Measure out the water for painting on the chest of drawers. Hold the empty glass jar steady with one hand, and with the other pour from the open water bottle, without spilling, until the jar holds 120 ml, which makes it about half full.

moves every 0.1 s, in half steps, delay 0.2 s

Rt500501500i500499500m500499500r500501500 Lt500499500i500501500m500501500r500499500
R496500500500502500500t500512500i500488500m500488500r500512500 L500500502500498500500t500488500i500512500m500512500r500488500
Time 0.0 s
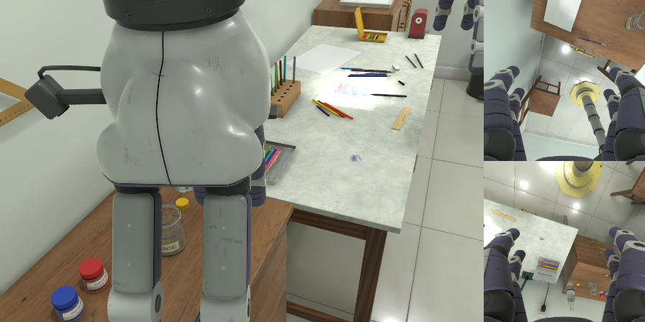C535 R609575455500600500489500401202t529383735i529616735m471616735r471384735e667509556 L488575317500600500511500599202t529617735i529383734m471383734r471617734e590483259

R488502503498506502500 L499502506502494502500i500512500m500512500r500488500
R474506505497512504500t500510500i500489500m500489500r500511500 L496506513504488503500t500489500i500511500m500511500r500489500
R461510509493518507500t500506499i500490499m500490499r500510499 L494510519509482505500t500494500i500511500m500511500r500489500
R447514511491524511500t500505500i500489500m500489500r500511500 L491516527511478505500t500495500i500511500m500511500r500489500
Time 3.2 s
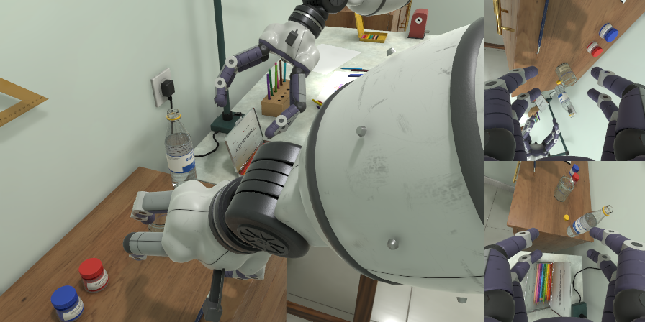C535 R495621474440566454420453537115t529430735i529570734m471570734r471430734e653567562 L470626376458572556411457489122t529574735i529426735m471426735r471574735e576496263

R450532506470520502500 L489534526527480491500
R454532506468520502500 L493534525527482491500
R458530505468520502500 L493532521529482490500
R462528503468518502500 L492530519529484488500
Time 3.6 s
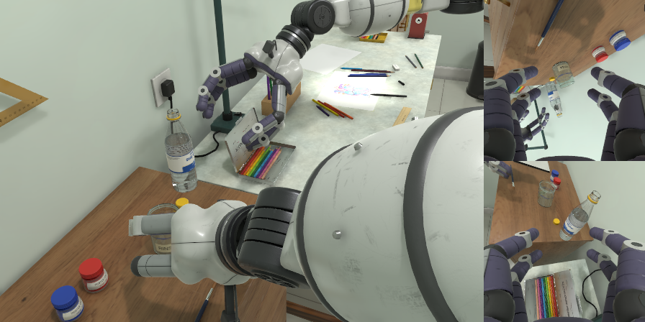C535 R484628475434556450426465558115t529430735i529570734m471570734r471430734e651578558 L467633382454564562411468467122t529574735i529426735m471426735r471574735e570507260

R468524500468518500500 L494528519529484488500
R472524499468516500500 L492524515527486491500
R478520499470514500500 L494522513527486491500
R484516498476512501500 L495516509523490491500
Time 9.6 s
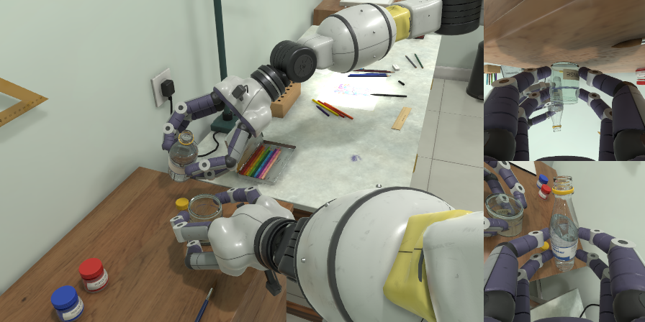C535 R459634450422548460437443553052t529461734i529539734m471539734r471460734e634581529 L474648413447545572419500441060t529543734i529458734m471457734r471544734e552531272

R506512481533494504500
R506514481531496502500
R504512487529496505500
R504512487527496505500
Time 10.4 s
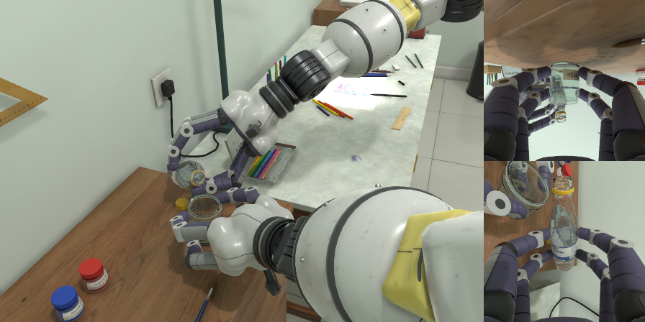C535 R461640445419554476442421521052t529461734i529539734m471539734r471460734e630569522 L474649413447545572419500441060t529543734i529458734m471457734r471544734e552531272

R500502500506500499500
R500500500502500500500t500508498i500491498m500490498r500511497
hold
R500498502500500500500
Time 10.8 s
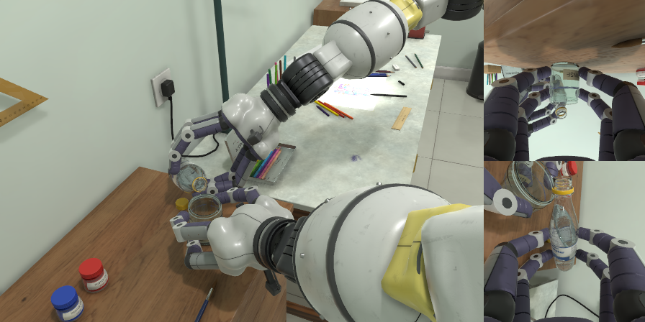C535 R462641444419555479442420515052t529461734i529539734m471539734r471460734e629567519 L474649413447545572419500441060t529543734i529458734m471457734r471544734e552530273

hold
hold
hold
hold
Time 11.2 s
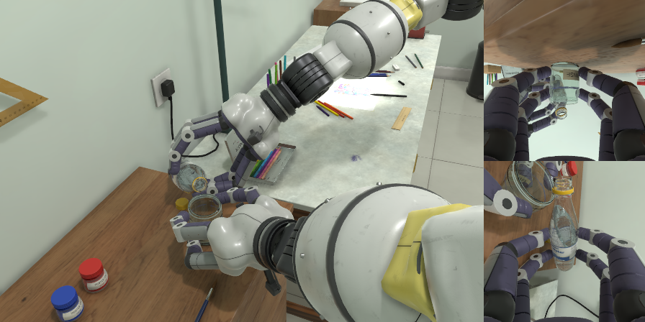C535 R462641444419555479442420515052t529461734i529538734m471539734r471460734e629567519 L474649413447545572419500441060t529543734i529458734m471457734r471544734e552530273

hold
hold
hold
hold
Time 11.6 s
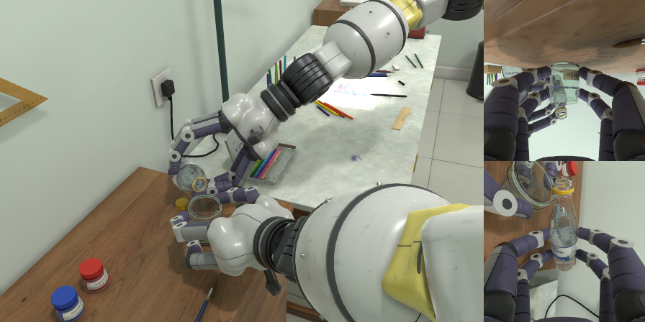C535 R462641444419555479442420515052t529461734i529538734m471539734r471460734e629567519 L474649413447545572419500441060t529543734i529458734m471457734r471544734e552530273

hold
hold
hold
Lt500497499i500504499m500505499r500495499
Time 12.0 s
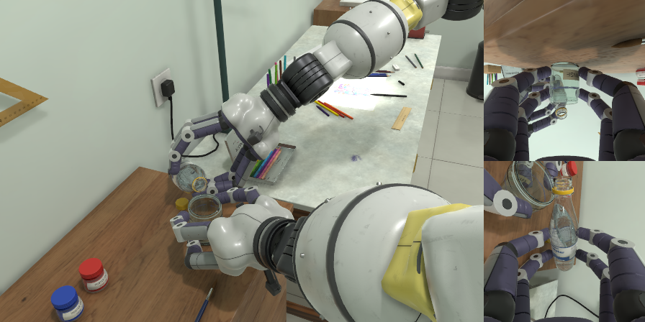C535 R462641444419555479442420515052t529461734i529538734m471539734r471460734e629567519 L474649413447545572419500441060t529543734i529458734m471457734r471544734e552530273

Lt500499500i500501500m500501500r500499500
Lt500502500i500498500m500498500r500502500
Lt500504500i500496500m500496500r500504500
Lt500507500i500492500m500493500r500506500
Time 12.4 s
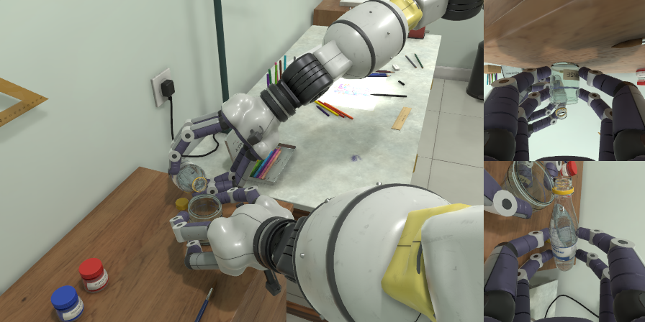C535 R462641444419555479442420515052t529461734i529538734m471539734r471460734e629567519 L474649413447545572419500441061t529544734i529457734m471456734r471545734e552530273

Li500493501m500493500r500506500
Lm500496500r500504500
Lr500501500
L498500502
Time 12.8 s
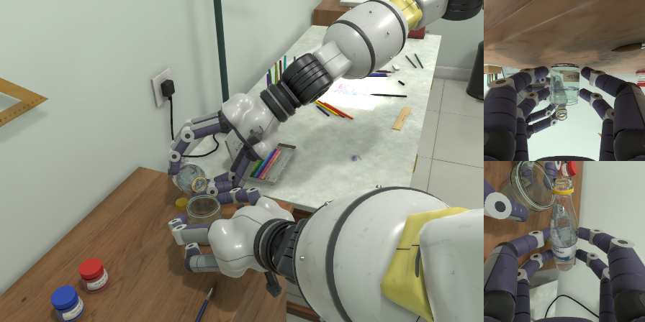C535 R462641444419555479442420515052t529461734i529538734m471539734r471460734e629567519 L474650413447545572419500441073t529550734i529451734m471450734r471550734e552531273

L495500507
L495500507t500491500i500505500m500504500r500490500
hold
Lt500496500i500505500m500504500r500495500
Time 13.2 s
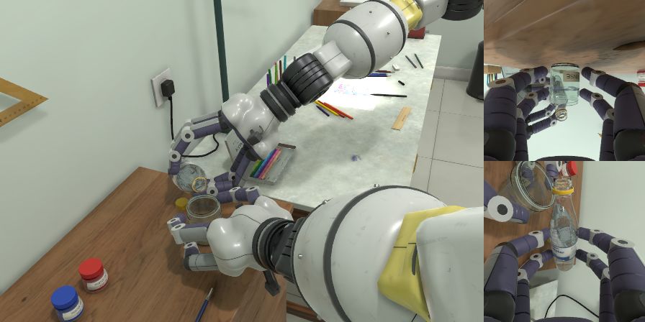C535 R462641444419555479442420515052t529461734i529538734m471539734r471460734e629567519 L473649413448545572419500441076t529551734i529449735m471449734r471552734e552531274

Lt500502500i500505500m500504500r500497500
Li500501500m500504500r500501500
Li500499500m500504500
Lt500499500i500502499m500501500r500498499
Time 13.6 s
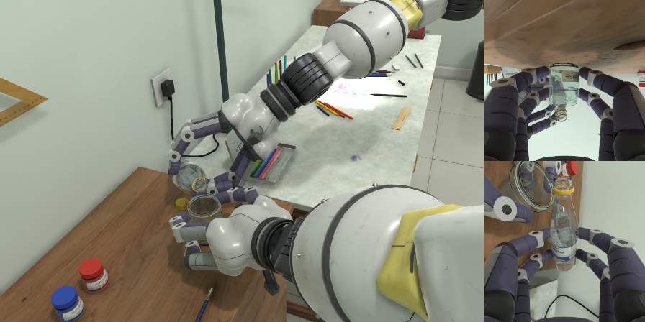C535 R462641444419555479442420515052t529461734i529538734m471539734r471460734e629567519 L473650414448545572419500441066t529546734i529454735m471454734r471545735e551531274

Lt500496500i500507499m500504499r500493499
Lt500493499i500511498m500508498r500489498
Lt500493499i500511498m500510498r500488498
hold
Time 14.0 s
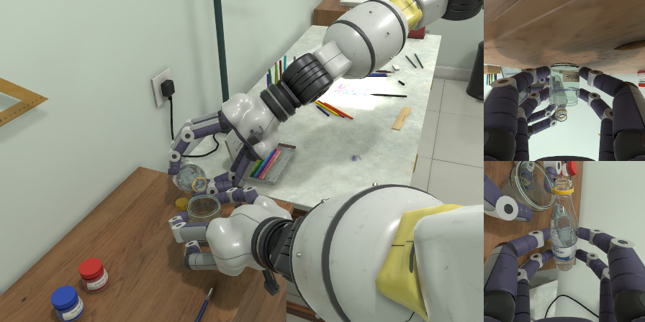C535 R462641444419555479442420515052t529461734i529538734m471539734r471460734e629567519 L473650414448545572419500441065t529546734i529455734m471455734r471545734e551531274

hold
R498496502504500503500
R497492504511500505500
R497490504515500506500
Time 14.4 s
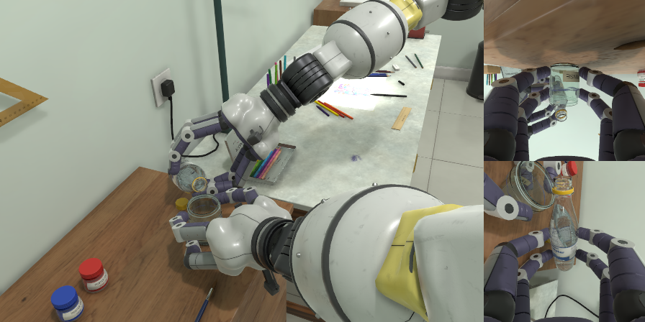C535 R461641444419555479442420515052t529461734i529538734m471539734r471460734e629567519 L473650414448545572419500441062t529544734i529456734m471456734r471544734e551531274

R499488504519500508500
R499486504521500509500
R499482504521502509500
R499484504519500508500
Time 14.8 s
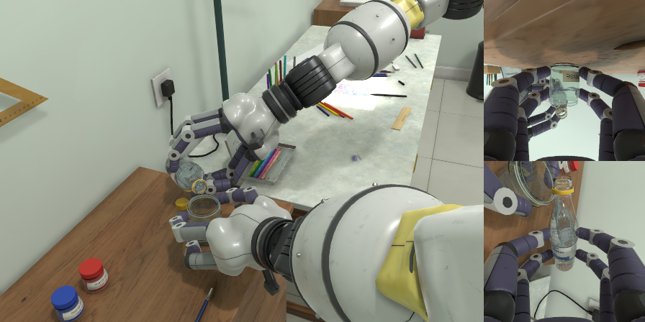C535 R461639446416552486447416505052t529461734i529538734m471539734r471460734e629566518 L473650414448545572419500441062t529544734i529456734m471456734r471544734e551531274

R500488502515500506500
R500492502508500503500
R500494500504500501500
Re499492494 Le500500498
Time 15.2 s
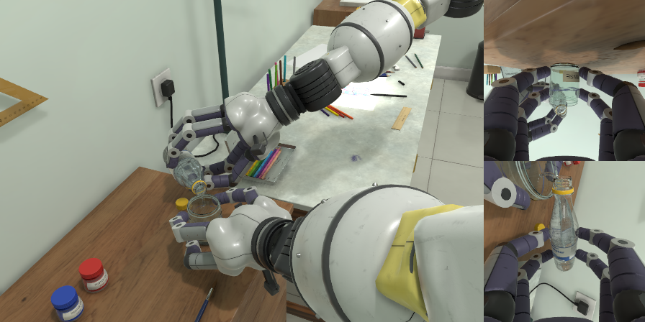C535 R460636447413549492451413494052t529461734i529538734m471539734r471460734e628565517 L473650414448545572419500441062t529544734i529456734m471456734r471544734e551531274

R502498500502500502500
R500496500
hold
R500496500502500500500
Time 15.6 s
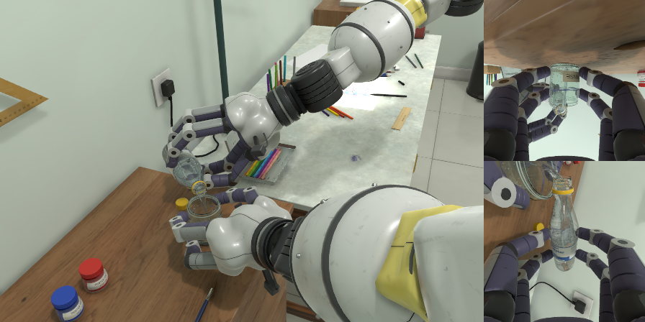C535 R460636447413548493452412492052t529461734i529538734m471539734r471460734e628563516 L473650414448545572419500441062t529544734i529456734m471456734r471544734e551531274

R502496500
hold
R500498502502500502500
hold
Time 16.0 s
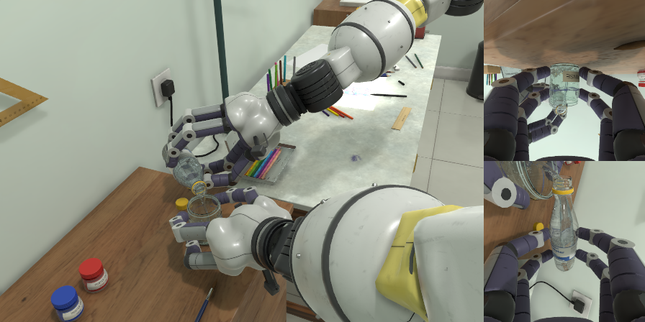C535 R460635447413548494452413491052t529461734i529538734m471539734r471460734e628563516 L473650414448545572419500441062t529544734i529456734m471456734r471544734e551531274

R502498498
R502496500
R500496500502502502500
R500496500
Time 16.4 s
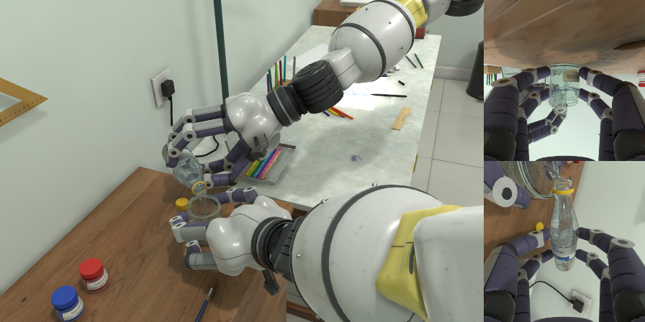C535 R460635447412548494453412491052t529461734i529538734m471539734r471460734e628563516 L473650414448545572419500441062t529544734i529456734m471456734r471544734e551531274

R502496498502500500500
hold
hold
R500498500502500502500
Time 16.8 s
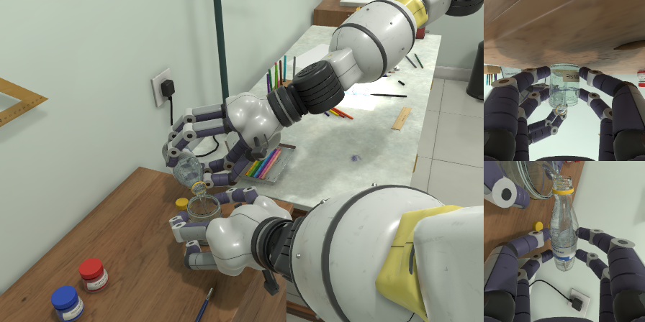C535 R460635447412547495453412490052t529461734i529538734m471539734r471460734e628563515 L473650414448545572419500441062t529544734i529456734m471456734r471544734e551531274

R500496500
hold
hold
R500496500502500500500
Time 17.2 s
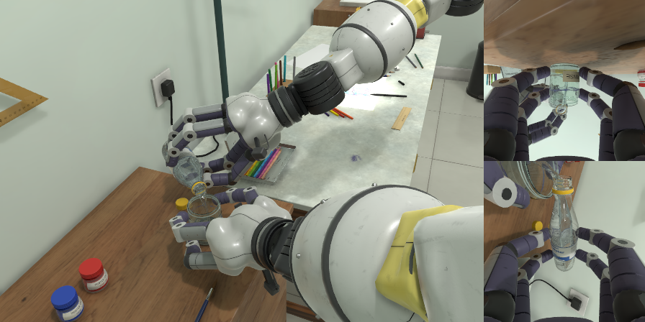C535 R460634447412547496454412489052t529461734i529538734m471539734r471460734e628563515 L473650414448545572419500441062t529544734i529456734m471456734r471544734e551531274

hold
R500496500502500502500
R502498500
hold
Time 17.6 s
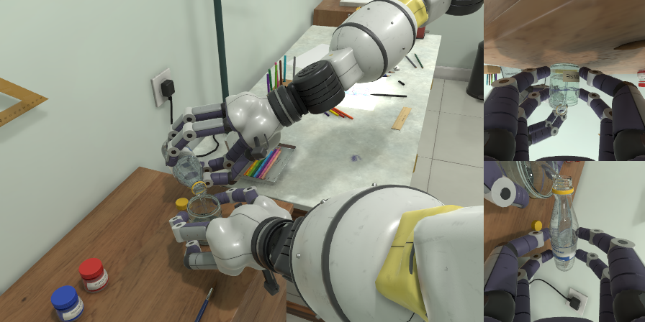C535 R460634447412547496454412488052t529461734i529538734m471539734r471460734e628563515 L473650414448545572419500441062t529544734i529456734m471456734r471544734e551531274

hold
hold
hold
R500498498
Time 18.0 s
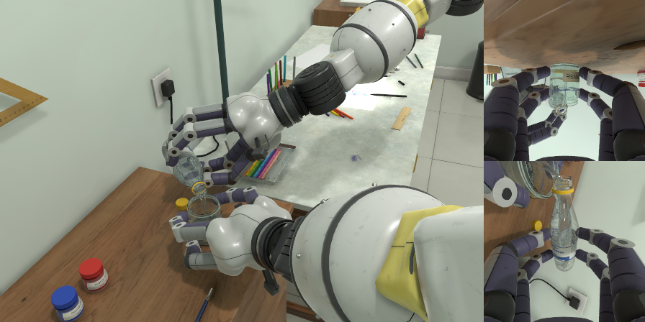C535 R460634447412546496454412487052t529461734i529538734m471539734r471460734e628563515 L473650414448545572419500441062t529544734i529456734m471456734r471544734e551531274

hold
R502498498
hold
R502498498
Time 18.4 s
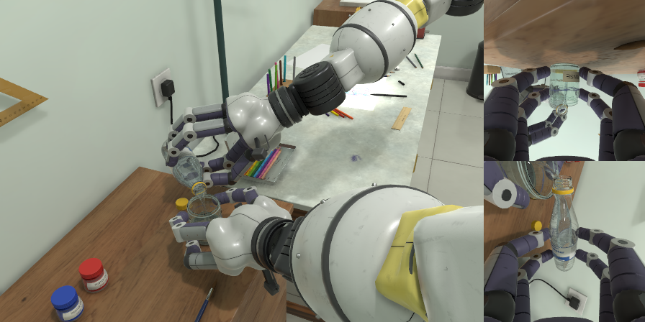C535 R460634447412547496454412487052t529461734i529538734m471539734r471460734e628563515 L473650414448545572419500441062t529544734i529456734m471456734r471544734e551531274

R501500496
R501504496494500497500
R502510500487500496500
R500512502483500494500e503504510 Le500502500
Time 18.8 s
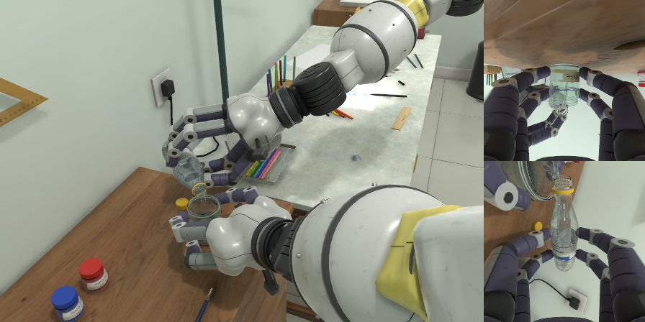C535 R460634446412547496454412488052t529461734i529538734m471539734r471460734e628563515 L473650414448545572419500441062t529544734i529456734m471456734r471544734e551531274

R500514500479500493500
R502512498479498493500
R502514498481498492500
R502512500481500492500
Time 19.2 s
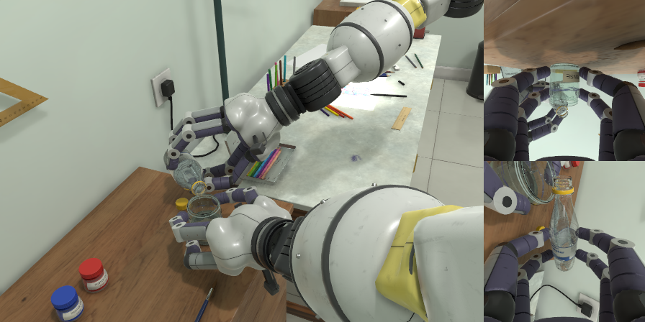C535 R460637446414551489449414500052t529461734i529538734m471539734r471460734e628564516 L473650414448545572419500441062t529544734i529456734m471456734r471544734e551531274

R502510498481500492500
R501506496483500494500
R502504498489500495500
R502500500494500497500
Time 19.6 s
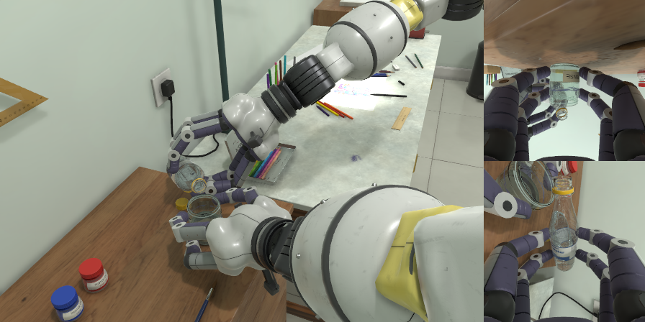C535 R461641445418554482444418512052t529461734i529538734m471539734r471460734e629567518 L473650414448545572419500441062t529544734i529457734m471456734r471544734e551531274

hold
hold
hold
hold
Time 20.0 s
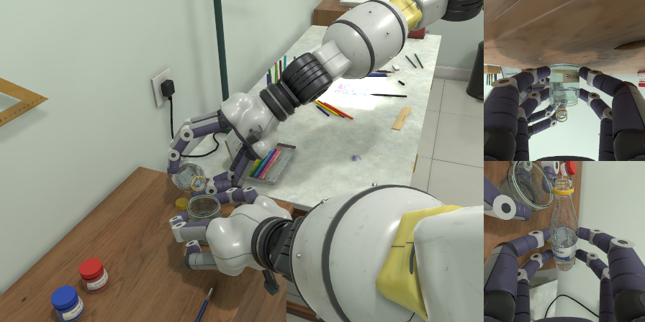C535 R461641445419555479442420516052t529461734i529538734m471539734r471460734e629568519 L473650414448545572419500441062t529544734i529457734m471456734r471544734e551531274

hold
hold
hold
Lt500494498i500510498m500508499r500488497
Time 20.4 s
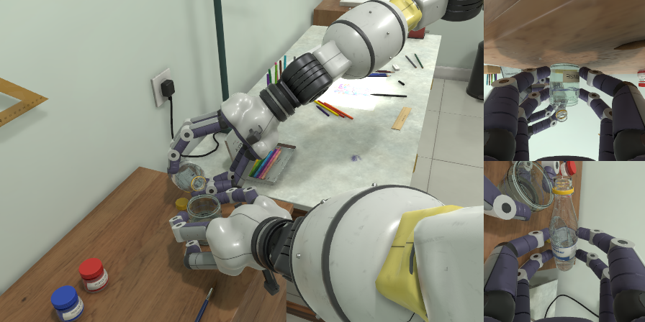C535 R461641445419555479442420516052t529461734i529538734m471539734r471460734e629568519 L473650414448545572419500441062t529544734i529457734m471456734r471544734e551531274

hold
hold
hold
hold
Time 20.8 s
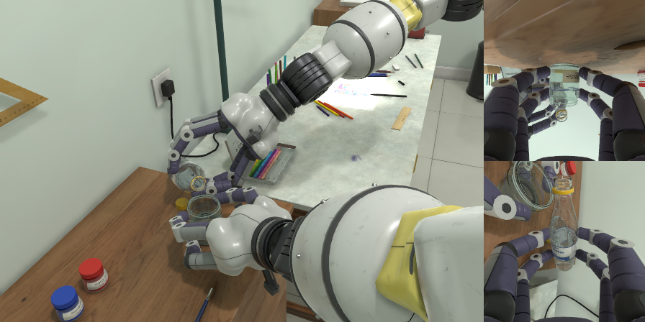C535 R461641444419555479442420516052t529461734i529538734m471539734r471460734e629568519 L473650414448545572419500441062t529544734i529456734m471456734r471544734e551531274

R500500500
hold
hold
hold
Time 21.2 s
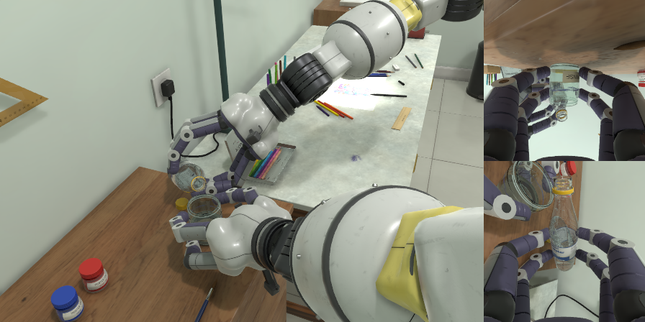C535 R461641444419555479442420516052t529461734i529538734m471539734r471460734e629568519 L473650414448545572419500441062t529544734i529456734m471456734r471543734e551531274

hold
hold
hold
hold
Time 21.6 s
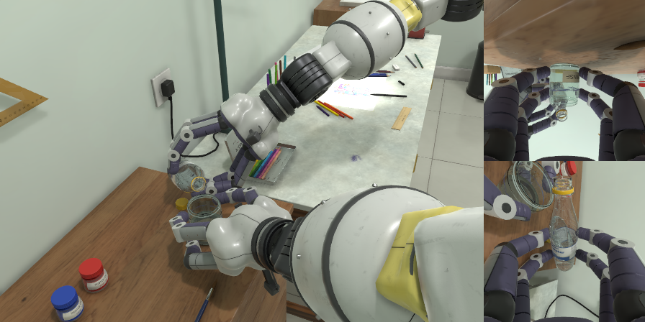C535 R461641444419555479442420516052t529461734i529538734m471539734r471460734e629568519 L473650414448545572419500441062t529544734i529456734m471456734r471543734e551531274

hold
hold
hold
hold
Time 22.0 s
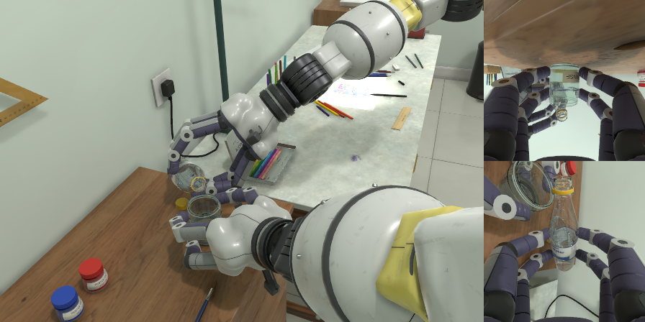C535 R461641444419555479442420516052t529461734i529538734m471539734r471460734e629568519 L473650414448545572419500441062t529544734i529456734m471456734r471543734e551531274

hold
hold
hold
hold
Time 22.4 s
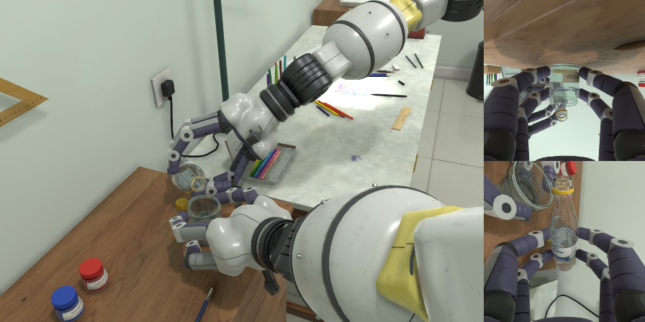C535 R461641444419555479442420516052t529461734i529538734m471539734r471460734e629568519 L473650414448545572419500441062t529544734i529456734m471456734r471543734e551531274

hold
hold
hold
hold
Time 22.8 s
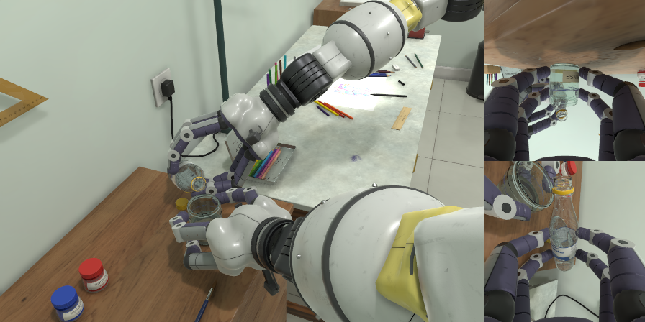C535 R461641444419555479442420516052t529461734i529538734m471539734r471460734e629568519 L473650414448545572419500441062t529544734i529456734m471456734r471543734e551531274

hold
hold
hold
hold
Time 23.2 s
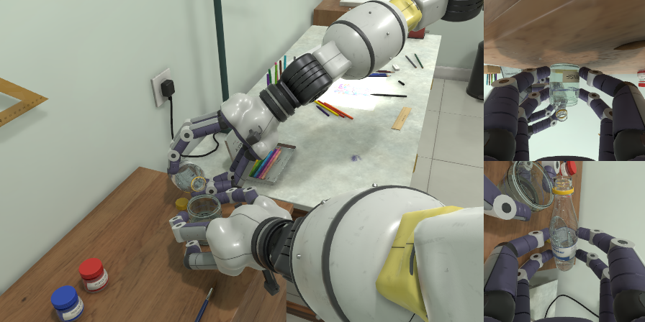C535 R461641444419555479442420516052t529461734i529538734m471539734r471460734e629568519 L473650414448545572419500441062t529544734i529456734m471456734r471543734e551531274

hold
hold
hold
hold
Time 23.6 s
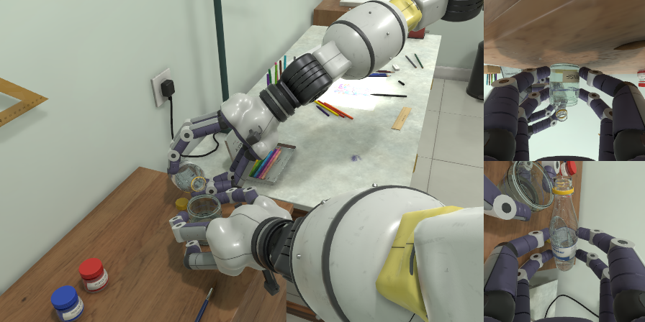C535 R461641444419555479442420516052t529461734i529538734m471539734r471460734e629568519 L473650414448545572419500441062t529544734i529456734m471456734r471543734e551531274

hold
hold
hold
hold
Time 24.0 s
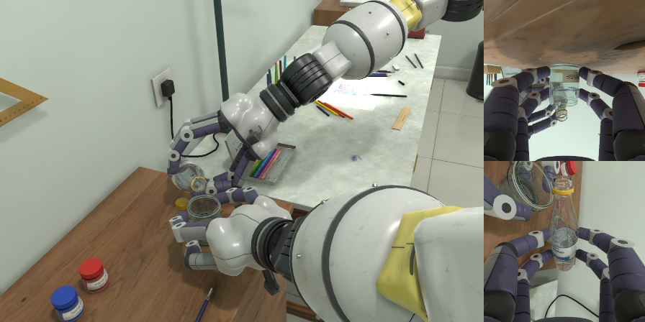C535 R461641444419555479442420516052t529461734i529538734m471539734r471460734e629568519 L473650414448545572419500441062t529544734i529456734m471456734r471543734e551531274

hold
hold
hold
hold
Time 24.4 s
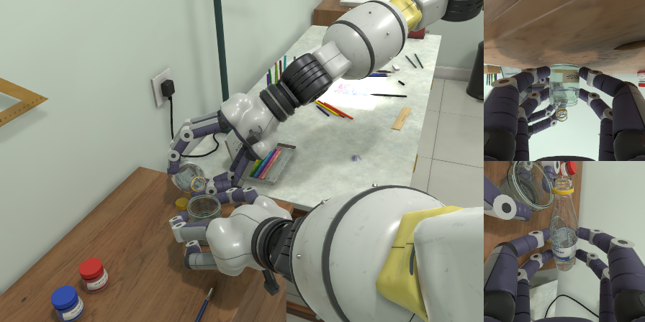C535 R461641444419555479442420516052t529461734i529538734m471539734r471460734e629568519 L473650414448545572419500441062t529544734i529456734m471456734r471543734e551531274

hold
hold
hold
hold
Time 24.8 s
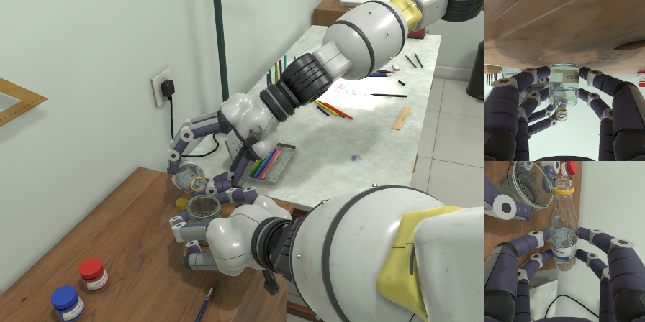C535 R461641444419555479442420516052t529461734i529538734m471539734r471460734e629568519 L473650414448545572419500441062t529544734i529456734m471456734r471543734e551531274

hold
hold
hold
hold
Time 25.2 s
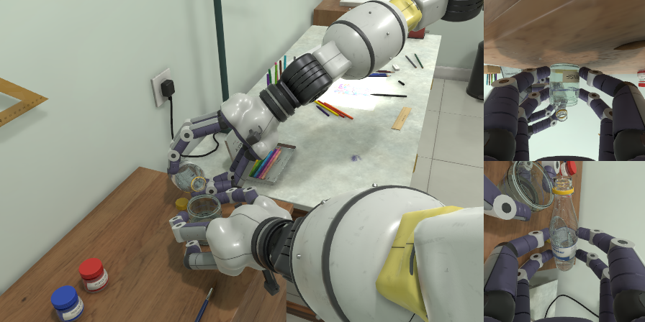C535 R461641444419555479442420516052t529461734i529538734m471539734r471460734e629568519 L473650414448545572419500441062t529544734i529456734m471456734r471543734e551531274

hold
hold
hold
hold
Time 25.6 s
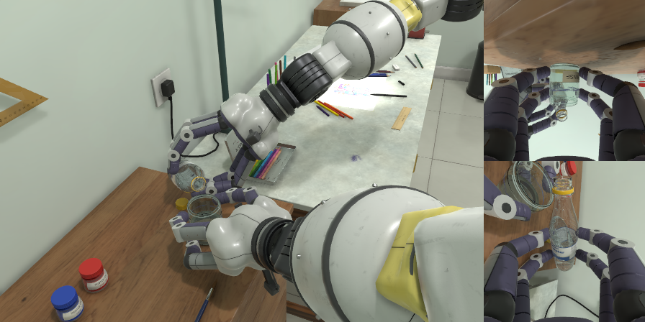C535 R461641444419555479442420516052t529461734i529538734m471539734r471460734e629568519 L473650414448545572419500441062t529544734i529456734m471456734r471543734e551531274

hold
hold
hold
hold
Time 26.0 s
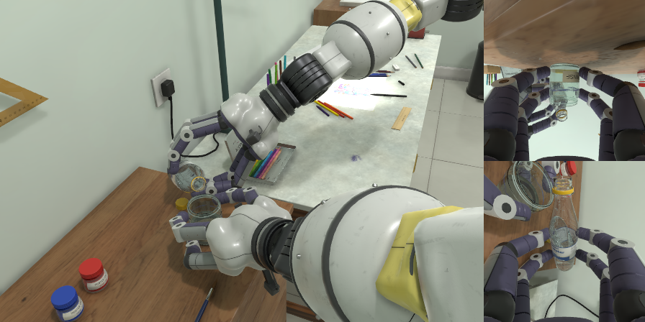C535 R461641444419555479442420516052t529461734i529538734m471539734r471460734e629568519 L473650414448545572419500441062t529544734i529456734m471456734r471543734e551531274

hold
hold
hold
hold
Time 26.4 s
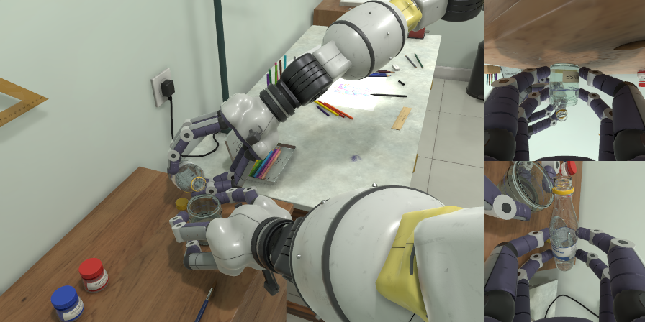C535 R461641444419555479442420516052t529461734i529538734m471539734r471460734e629568519 L473650414448545572419500441062t529544734i529456734m471456734r471543734e551531274

hold
hold
hold
hold
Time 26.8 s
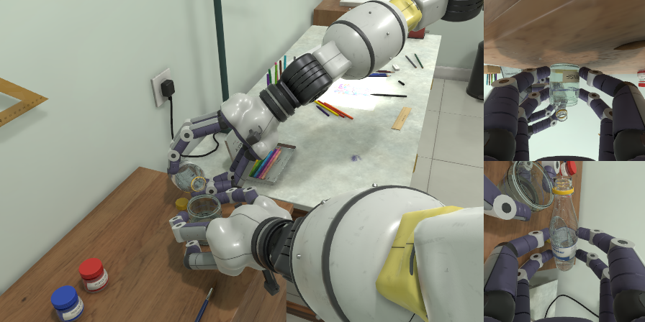C535 R461641444419555479442420516052t529461734i529538734m471539734r471460734e629568519 L473650414448545572419500441062t529544734i529456734m471456734r471543734e551531274

hold
hold
hold
hold
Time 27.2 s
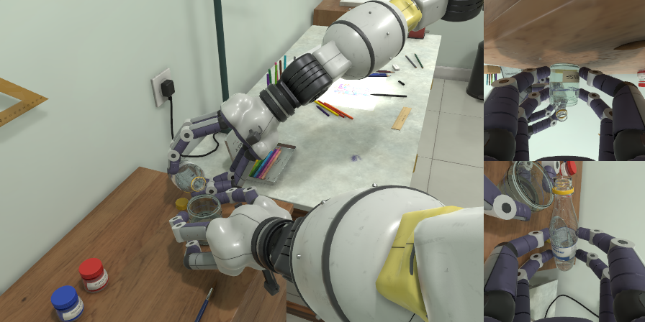C535 R461641444419555479442420516052t529461734i529538734m471539734r471460734e629568519 L473650414448545572419500441062t529544734i529456734m471456734r471543734e551531274

hold
hold
hold
hold
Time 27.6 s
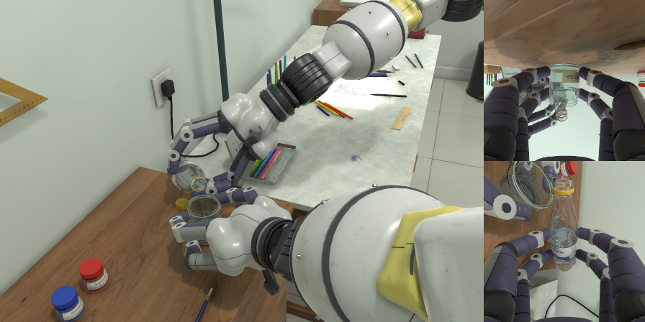C535 R461641444419555479442420516052t529461734i529538734m471539734r471460734e629568519 L473650414448545572419500441062t529544734i529456734m471456734r471543734e551531274

hold
hold
hold
hold
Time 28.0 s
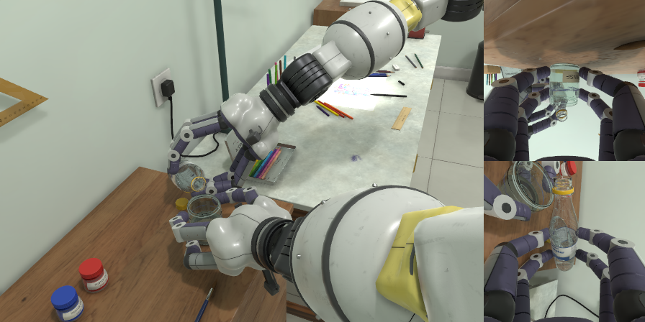C535 R461641444419555479442420516052t529461734i529538734m471539734r471460734e629568519 L473650414448545572419500441062t529544734i529456734m471456734r471543734e551531274

hold
hold
hold
hold
